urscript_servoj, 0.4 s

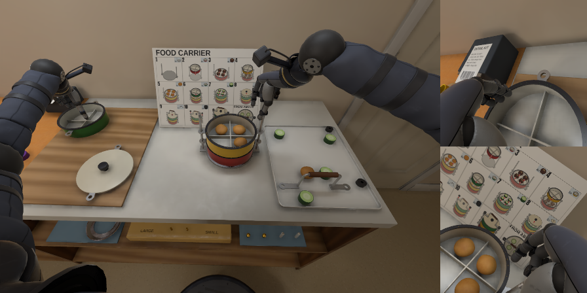R joints 92 28 -79 96 73 -69 52, 575 2 1065, -8 19 -98, 93 38 0, 31, tips 15 15 124, 15 78 125, 6 43 74, -10 40 66, -21 40 59. L joints 61 58 -39 50 38 -70 41, 596 689 941, 0 0 -100, -55 -83 0, 96, tips 15 15 121, 21 -109 122, 4 -109 124, -12 -110 120, -28 -107 100. Torso joints 673. Base. Head 12 48. Camera 127 16 1383, 66 14 -74, 21 -98 0
servoj([1.6074, 0.4910, -1.3760, 1.6805, 1.2724, -1.1985, 0.9119]) # right
rq_move(173) # right
set_thumb([0.015, 0.015, 0.124]) # right
set_index([0.015, 0.078, 0.125]) # right
set_middle([0.006, 0.043, 0.074]) # right
set_ring([-0.010, 0.040, 0.066]) # right
set_little([-0.021, 0.040, 0.059]) # right
servoj([1.0587, 1.0209, -0.6765, 0.8686, 0.6703, -1.2214, 0.7152]) # left
rq_move(0) # left
set_thumb([0.015, 0.015, 0.121]) # left
set_index([0.021, -0.109, 0.122]) # left
set_middle([0.004, -0.109, 0.124]) # left
set_ring([-0.012, -0.110, 0.120]) # left
set_little([-0.028, -0.107, 0.100]) # left
set_torso([0.673])
set_base([0.000, 0.000, 0.0000])
set_head([0.2098, 0.8363])

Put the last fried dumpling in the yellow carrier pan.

servoj([1.5377, 0.6701, -1.2830, 1.6988, 1.5382, -1.1646, 0.4102]) # right
rq_move(174) # right
set_index([0.016, 0.077, 0.125]) # right
set_ring([-0.010, 0.040, 0.065]) # right
servoj([1.0581, 1.0220, -0.6765, 0.8709, 0.6701, -1.2221, 0.7165]) # left
set_base([0.000, 0.000, -0.0003])
